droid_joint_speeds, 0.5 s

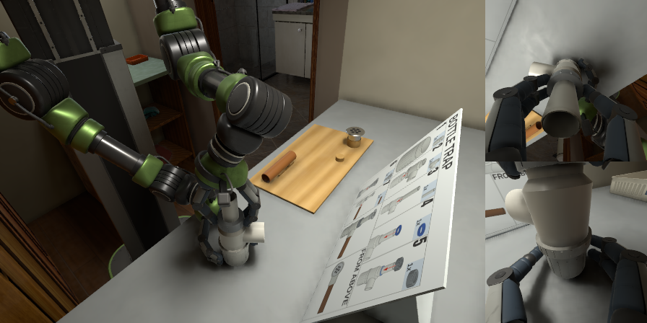R joints -51 15 32 -152 -32 -99, 529 109 30, 95 -9 -31, -10 -100 0, 67, tips 0 -43 145, 12 42 146, -12 41 146. L joints -6 17 78 38 -111 73, 535 108 134, 0 0 -100, -54 -84 0, 45, tips 0 31 145, 12 -31 147, -12 -30 147. Torso joints 768. Base. Camera 890 -50 544, -70 40 -59, 55 83 -10

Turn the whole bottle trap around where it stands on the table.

[0.00, 0.00, 0.00, 0.00, 0.00, 0.00, 0.46, 0.000, 0.000, 0.000, 0.000, 0.000, 0.000, 0.000, 0.000, 0.000, 0.00, 0.01, -0.01, 0.00, -0.02, -0.03, 0.76, 0.000, 0.000, 0.000, 0.000, 0.000, 0.000, 0.000, 0.000, 0.000, 0.000, 0.000, 0.000, 0.000]
